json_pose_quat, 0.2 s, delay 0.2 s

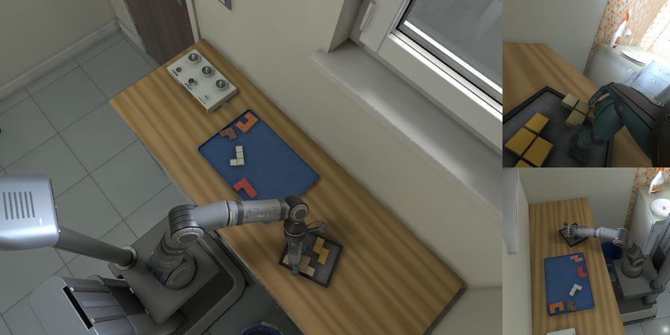R 389 -286 35, 16 -40 -90, -92 -38 0, 28, tips 13 12 92, 13 69 92, 5 37 53. Base. Camera 195 -253 1119, 25 28 -93, 74 -67 0
{"arm": {"position": [0.389, -0.286, 0.035], "rotation": [0.123, 0.810, -0.542, 0.184], "gripper": 0.028, "thumb": [0.013, 0.012, 0.092], "index": [0.013, 0.069, 0.092], "middle": [0.005, 0.037, 0.053]}, "base": [0.000, 0.000, 0.000]}

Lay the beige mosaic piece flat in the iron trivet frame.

{"arm": {"position": [0.390, -0.286, 0.032], "rotation": [0.124, 0.810, -0.540, 0.190], "gripper": 0.014, "thumb": [0.013, 0.026, 0.088], "index": [0.015, 0.055, 0.088], "middle": [0.005, 0.038, 0.052]}}
